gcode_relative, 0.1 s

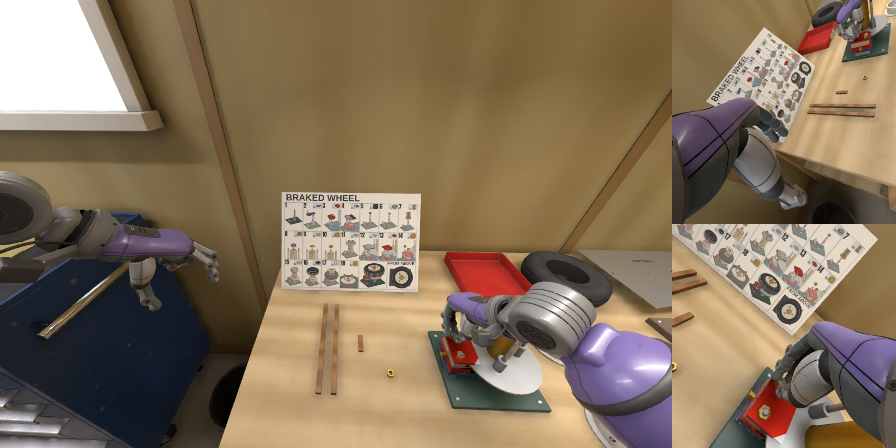R 440 -247 914, -3 -1 -100, 99 13 -3, 1, tips 12 39 123, 25 53 124, 6 57 125, -10 43 56. L 422 270 1068, 0 0 -100, -70 71 0, 75, tips 15 -2 125, 24 -92 126, 7 -92 126, -10 -40 66. Base. Head 1 33. Camera 159 2 1373, 84 2 -54, 2 -100 0

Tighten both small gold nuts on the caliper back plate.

T1 G91 G1 X0.0 Y0.0 Z0.0 A0.0 B0.0 C0.0 S0.0
T1 M100 (thumb) -5.2 -13.2 5.2
T1 M100 (index) 2.7 6.0 2.8
T1 M100 (middle) -0.2 6.7 3.0
T2 G91 G1 X0.0 Y0.0 Z0.0 A0.0 B0.0 C0.0 S74.2
